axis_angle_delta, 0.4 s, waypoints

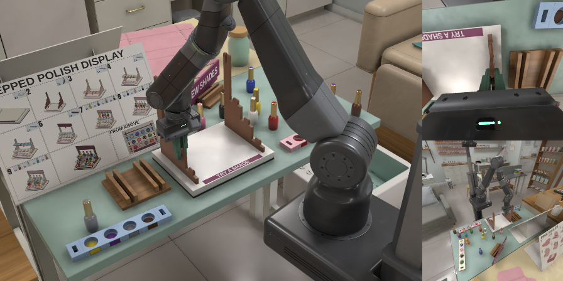R 495 105 82, 1 0 -100, 11 99 1, 8. Base. Camera -408 765 921, 62 -53 -58, -67 -74 -3

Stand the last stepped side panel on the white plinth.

position: -0.1 -0.1 -1.1; rotation: -0.65 0.74 0.18 0.2; gripper: 0.0
base: 0.0 0.0 0.0
